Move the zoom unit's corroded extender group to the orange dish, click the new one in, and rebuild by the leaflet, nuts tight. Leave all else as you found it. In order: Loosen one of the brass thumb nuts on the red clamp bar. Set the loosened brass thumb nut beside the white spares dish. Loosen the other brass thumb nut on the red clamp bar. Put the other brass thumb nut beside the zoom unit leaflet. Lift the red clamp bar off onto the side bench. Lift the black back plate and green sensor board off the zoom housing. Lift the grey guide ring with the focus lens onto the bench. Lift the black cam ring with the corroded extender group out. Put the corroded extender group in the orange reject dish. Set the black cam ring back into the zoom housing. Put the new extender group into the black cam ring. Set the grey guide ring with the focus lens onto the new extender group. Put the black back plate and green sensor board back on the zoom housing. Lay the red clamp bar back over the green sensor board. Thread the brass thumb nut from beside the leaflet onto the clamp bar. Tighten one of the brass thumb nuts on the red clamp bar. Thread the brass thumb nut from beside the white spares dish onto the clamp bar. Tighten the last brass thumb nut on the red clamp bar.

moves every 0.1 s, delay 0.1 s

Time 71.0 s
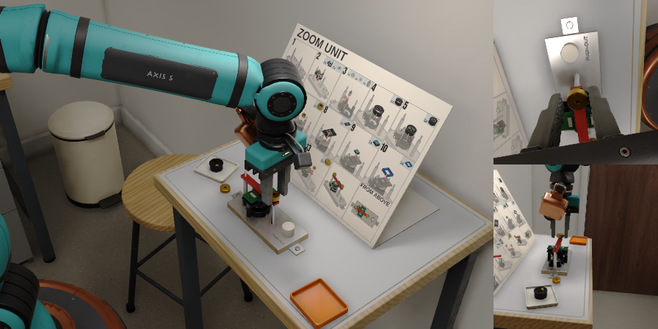C538 R513687454500600500419500441030

R499498500500576500500
R498498500500576500500
R498499500500576499500
R498499500500577499500
R499499500500577500500
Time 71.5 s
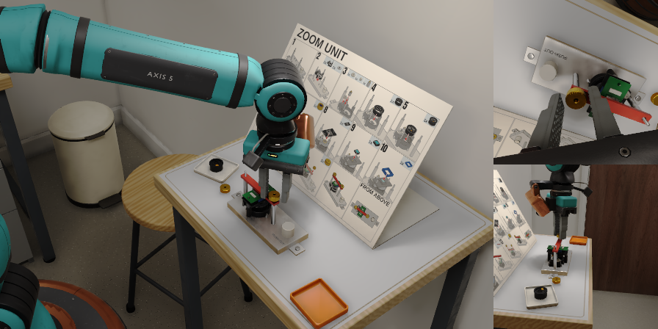C538 R513687454500600500408500540030

R499499500500576500500
R499499500500576500500
R499498500499576500500
R499498500499576500500
R499498500500560500500
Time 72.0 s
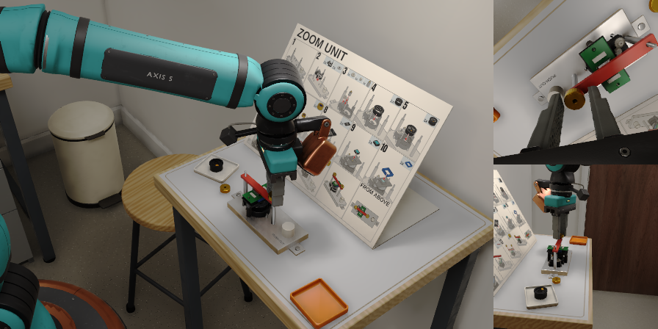C538 R513687454500600500488500599030

R499499500500537500500
hold
hold
hold
hold
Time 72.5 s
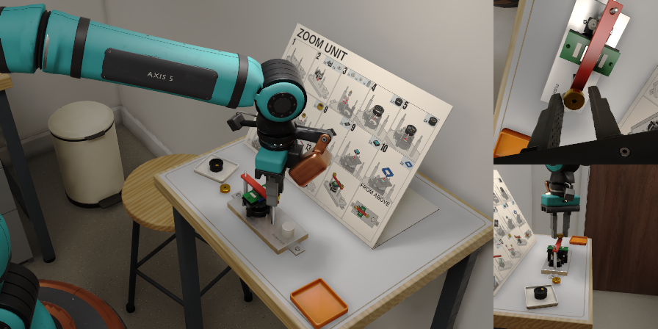C538 R513687454500600500531500595030

R498498501500477499471
R498498501500454499500
R498498500500435500500
R499498501500427500500
R499498501500424500500
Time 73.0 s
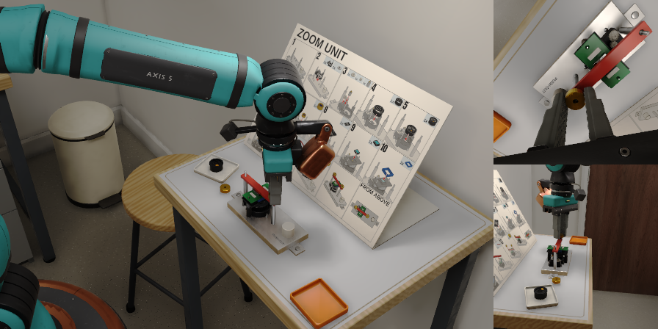C538 R513687454500600500494500600021

R499498501500424500500
R499498501500424500500
R499498501500423500500
R499498501501423500500
R499498501501423500500
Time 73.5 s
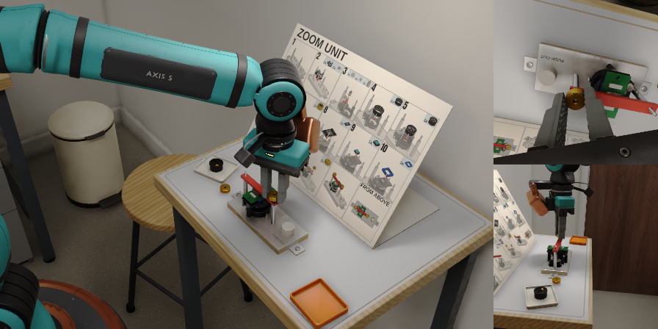C538 R513687454500600500411500546021

R500498501501423500500
R500498501500423500500
R500497501500423500500
R500497501500423500500
R500497501501423500500
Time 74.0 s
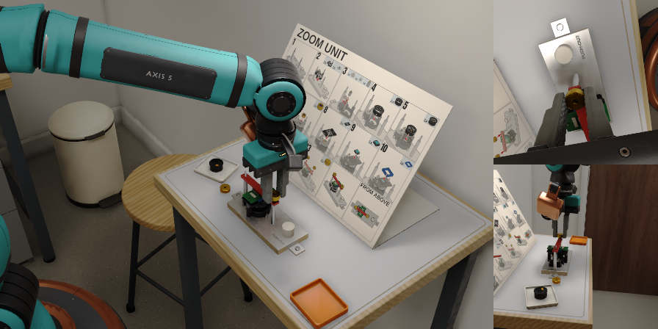C538 R513687454500600500422500438021

R500497501501427500500
R500497501500447499500
R500497501500469499500
hold
hold
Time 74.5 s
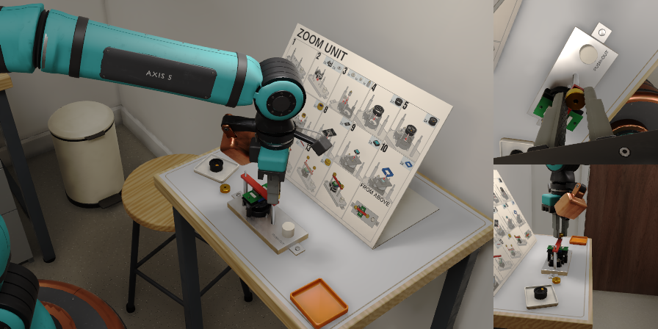C538 R513686454500600500486500401021

hold
hold
R500491501
R501484501
R506480499501501499500
